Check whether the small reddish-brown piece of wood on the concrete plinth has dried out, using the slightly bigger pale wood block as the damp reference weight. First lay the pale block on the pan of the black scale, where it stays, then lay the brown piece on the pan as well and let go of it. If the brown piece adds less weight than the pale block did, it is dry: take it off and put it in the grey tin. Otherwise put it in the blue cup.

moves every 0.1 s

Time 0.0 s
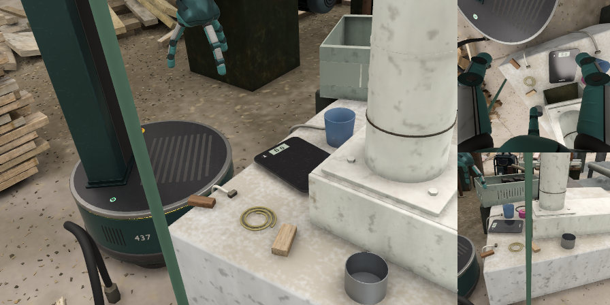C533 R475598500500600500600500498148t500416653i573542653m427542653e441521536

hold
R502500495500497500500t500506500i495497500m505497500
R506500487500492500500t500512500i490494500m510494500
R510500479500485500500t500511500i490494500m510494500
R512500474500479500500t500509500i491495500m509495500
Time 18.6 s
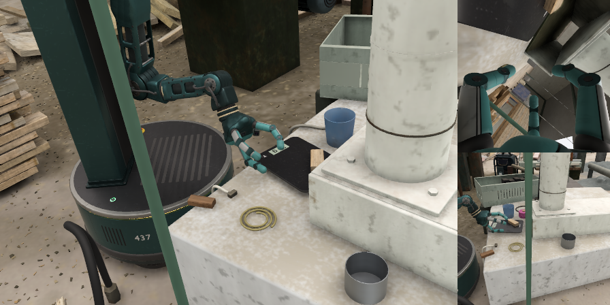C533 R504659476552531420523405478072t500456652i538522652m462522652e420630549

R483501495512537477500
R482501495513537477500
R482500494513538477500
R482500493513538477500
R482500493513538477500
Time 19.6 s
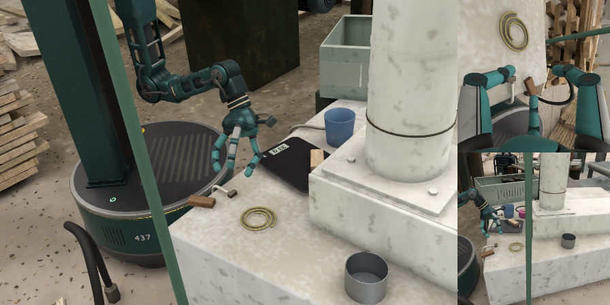C533 R482660470471566431414451489072t500456652i538522652m462522652e430631543

R478500491514537477500
R477500491514536477500
R475500491514536477500
R474499490514536476500
R473500489514535477500
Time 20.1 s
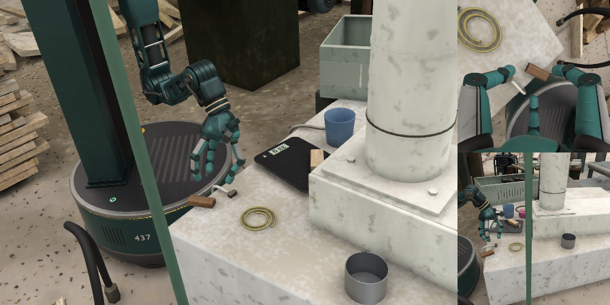C533 R470660466474593472410487542072t500456652i538522652m462522652e434631540

R472501489514533478500
R475505492513528480500
R481509494510523484500
R489512496507517489500
R495511498505512492500
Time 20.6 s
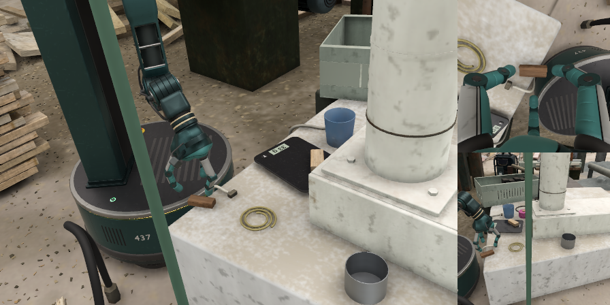C533 R461664463496600497432499574072t500456652i538522652m462522652e434631537

R498507499503506496500
R499503500501502499500
hold
hold
hold
R500509500
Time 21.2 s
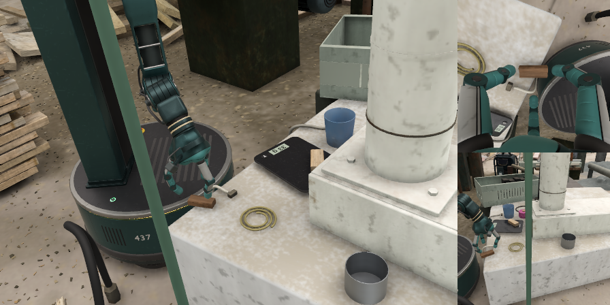C533 R460666463500600500436500577072t500456652i538522652m462522652e434631537

R499518499
R499523500
R500524500
R500521500
R500515500
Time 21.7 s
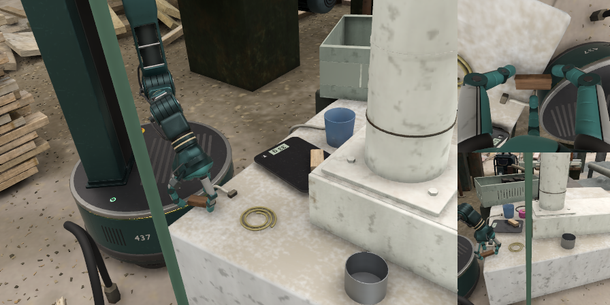C533 R460677463499600500436499577072t500456652i538522652m462522652e433631539

R500508500
hold
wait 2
Rt500506500i495497500m505497500
Rt500511500i490494500m510494500
Rt500512500i490494500m510494500
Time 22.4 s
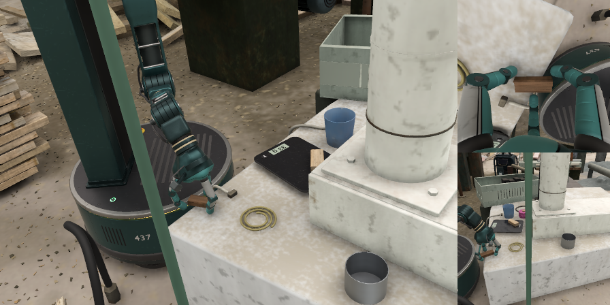C533 R460679463499600500436500577062t500461653i534520652m465520652e433631540

Rt500512500i490494500m510494500
Rt500510500i490494500m510494500
Rt500504499i495497499m505497499
Rt500508496i489494495m512493495
Rt500513494i483491491m519489490
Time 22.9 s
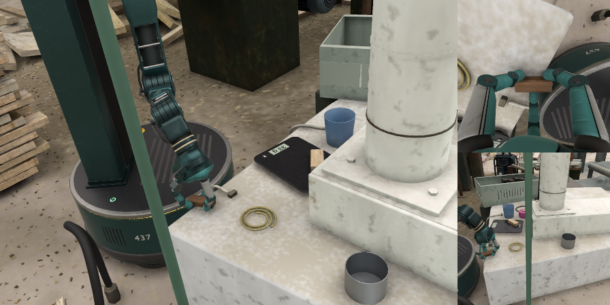C533 R460679463499600500436500577038t500474652i523513652m474515653e433631540

Rt500513495i483490492m519489491
Ri487493494
hold
Rt500505498
hold
R500495500
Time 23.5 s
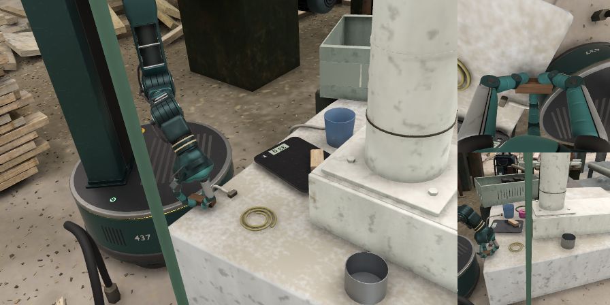C533 R460679463499600500436500577029t500481649i515509648m472516653e433631540

R500487500
R504477501500495500500
R510470504500488500500
R521472510500480500500
R534481517500473500500
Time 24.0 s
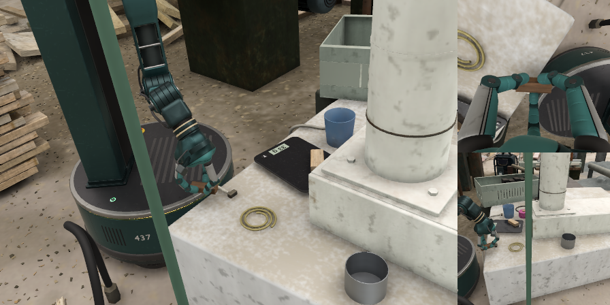C533 R465667465499600500425500566027t500483648i514508648m472516653e434631537

R543489520500468500500
R544494520501467500500
R542496520501466500500
R541497519501466499500
R540497519501467499500
